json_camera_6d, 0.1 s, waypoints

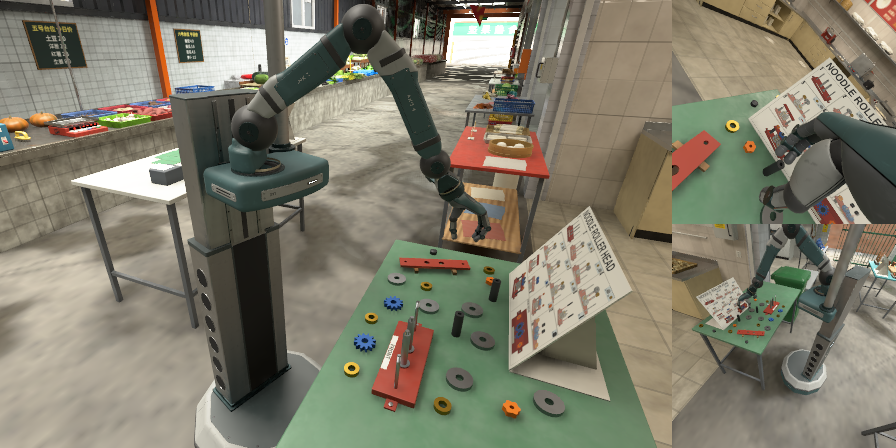R 362 32 1027, -2 90 44, 100 5 -6, 41, tips 15 18 125, 24 75 125, 6 75 125. Base. Camera 652, 1 -90 -44
{"arm": {"position": [0.362, 0.032, 1.027], "rotation": [0.073, -0.433, 0.898, 0.997, 0.046, -0.059], "gripper": 0.041, "thumb": [0.015, 0.018, 0.125], "index": [0.024, 0.075, 0.125], "middle": [0.006, 0.075, 0.125]}, "base": [0.000, 0.000, 0.000]}

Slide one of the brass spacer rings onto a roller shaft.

{"arm": {"position": [0.419, 0.044, 1.083], "rotation": [-0.003, -0.437, 0.899, 1.000, 0.005, 0.006], "gripper": 0.041, "thumb": [0.015, 0.019, 0.125], "index": [0.024, 0.075, 0.125], "middle": [0.006, 0.075, 0.125]}, "base": [0.000, 0.000, 0.000]}
